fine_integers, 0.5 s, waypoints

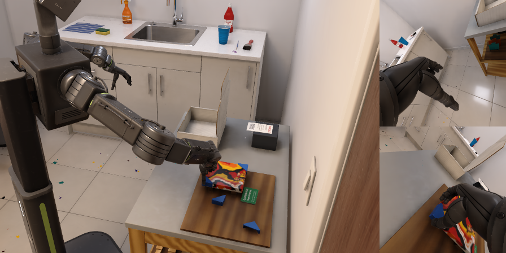R 428 -379 880, 0 0 -100, 67 74 0, 48, tips 13 9 105, 20 69 105, 5 69 105, -8 34 55, -18 34 49. L 466 352 973, 0 0 -100, -100 0 0, 81, tips 13 10 103, 18 -89 104, 3 -90 105, -11 -90 102, -24 -88 86. Base. Camera -294 -1221 1763, 52 68 -51, 80 -60 2
42774,-37875,88039,-11244,-29331,-4,4809,1271,866,10472,2005,6938,10531,490,6932,10510,-816,3353,5492,-1778,3353,4906,46566,35193,97313,22202,-22200,-17,8060,1267,1038,10329,1772,-8906,10425,335,-8955,10524,-1052,-9011,10210,-2365,-8788,8573,0,0,0

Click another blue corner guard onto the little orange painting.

43668,-38175,88976,-13553,-28328,10,5412,1274,550,10471,2006,7241,10531,490,7232,10509,-819,3359,5563,-1778,3252,5000,46572,35177,97317,22208,-22204,-8,8060,1267,1038,10329,1772,-8906,10425,335,-8955,10524,-1052,-9011,10210,-2365,-8788,8573,1,-4,3
